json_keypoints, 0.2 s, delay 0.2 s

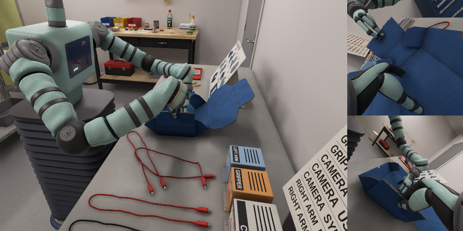R 505 -133 131, 1 22 -98, 6 97 22, 0, tips 12 33 104, 18 42 105, 3 44 105. L 521 26 30, -1 -1 -100, -15 99 0, 81, tips 13 9 104, 18 -87 105, 3 -87 105. Base. Camera 584 -822 532, -11 86 -50, 99 13 1
{"right": {"points": [503.3, -158.6, 248.6, 504.4, -142.3, 129.3, 505.5, -122.8, 133.6], "thumb": [11.9, 33.1, 104.4], "index": [18.2, 41.7, 105.3], "middle": [3.2, 43.6, 105.0]}, "left": {"points": [522.3, 26.4, 150.1, 513.1, 75.3, 29.9, 528.1, -24.2, 30.4], "thumb": [12.9, 8.7, 103.8], "index": [17.8, -86.8, 104.7], "middle": [3.4, -86.9, 105.5]}, "base": [0.0, 0.0, 0.000]}

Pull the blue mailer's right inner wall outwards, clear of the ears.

{"right": {"points": [502.8, -158.5, 249.5, 503.9, -142.5, 130.1, 505.0, -123.0, 134.4], "thumb": [16.8, 64.0, 87.0], "index": [14.6, 19.2, 92.4], "middle": [3.7, 32.7, 99.3]}, "left": {"points": [521.2, 26.4, 123.9, 512.4, 75.4, 3.7, 527.5, -24.1, 4.2], "index": [17.8, -87.0, 104.7], "middle": [3.4, -87.1, 105.5]}}
